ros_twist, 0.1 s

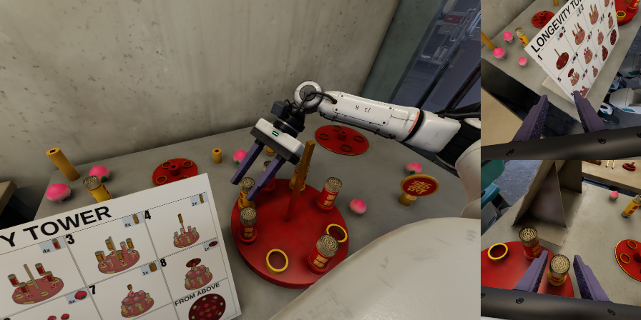R 406 -219 118, -5 70 -72, 100 8 1, 52. L 326 360 228, 29 -50 -82, -86 -50 0, 52. Base. Head -32 42. Camera 141 -44 495, 63 -39 -67, -53 -85 0

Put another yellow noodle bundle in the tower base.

right_twist: {linear: {x: 0.032, y: -0.034, z: 0.217}, angular: {x: -0.12, y: -0.02, z: -0.37}}
right_gripper: {position: 0.063}
left_twist: {linear: {x: 0.000, y: 0.000, z: 0.000}, angular: {x: 0.00, y: 0.00, z: 0.00}}
left_gripper: {position: 0.052}
cmd_vel: {linear: {x: 0.000, y: 0.000}, angular: {z: 0.00}}
head: {pan: 0.00, tilt: 0.00}
